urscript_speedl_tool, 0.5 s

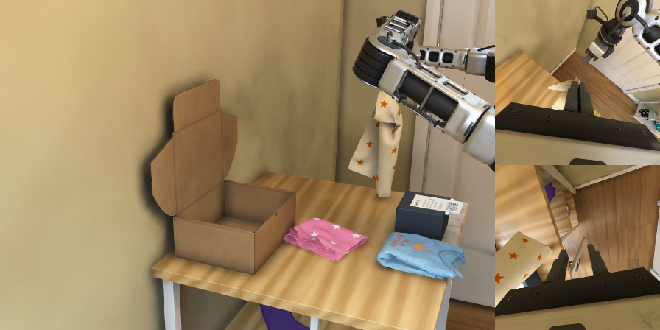R 411 486 1714, -15 98 -12, 41 17 90, 38. L 366 316 1536, 3 73 68, 100 -9 5, 3. Base. Camera 652, 0 34 94, 100 0 0

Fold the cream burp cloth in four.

speedl(in_tool([0.000, 0.000, 0.000, 0.00, 0.00, 0.00]), a=5) # right
rq_move(168) # right
speedl(in_tool([0.000, 0.000, 0.000, 0.00, 0.00, 0.00]), a=5) # left
rq_move(251) # left
set_base([0.000, 0.000, 0.000])
